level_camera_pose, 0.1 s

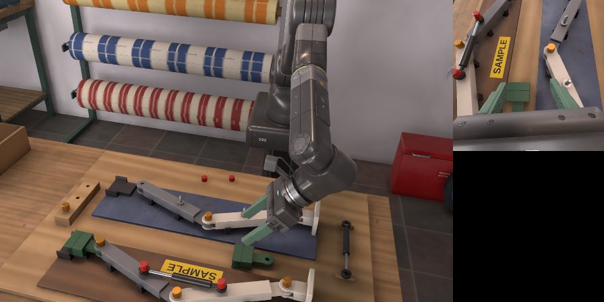R 68 623 655, -67 74 5, 8 0 100, 72. Base. Camera 717, 2 55 84, 100 -3 0
R517656414433574505508500600072 B500500500

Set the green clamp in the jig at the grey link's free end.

R524657408436576510515500599072
